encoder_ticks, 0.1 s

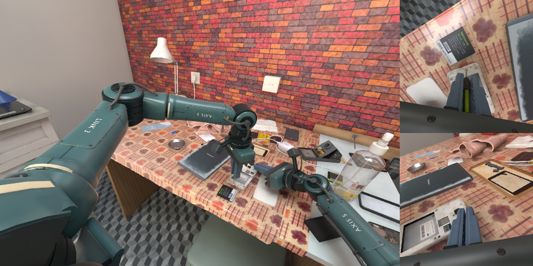R joints 55 1 -57 51 -84 32 -57, 626 144 22, 37 86 -34, 92 -39 0, 1. L joints 100 38 -107 90 -83 79 -168, 510 190 58, 2 -1 -100, 62 79 1, 11. Torso joints 254. Base. Head 35 30. Camera 102 51 457, 71 49 -51, 57 -82 0
2678,2060,1397,2632,1092,2417,1402,1,3183,2483,836,3073,1108,2944,138,11,254,0,0,2048,2446,2395

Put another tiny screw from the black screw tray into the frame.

2677,2058,1398,2628,1093,2418,1397,0,3177,2482,832,3070,1106,2941,135,0,254,0,0,2048,2446,2395
